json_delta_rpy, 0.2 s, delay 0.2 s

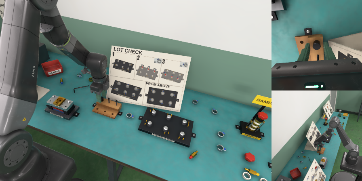R 516 -44 54, 0 0 -100, 100 1 0, 38. Base. Camera -40 -415 716, 70 23 -68, 36 -93 5

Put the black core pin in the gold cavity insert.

{"arm": {"position": {"x": 0.7, "y": 0.0, "z": 0.1}, "grip": 0.00}}
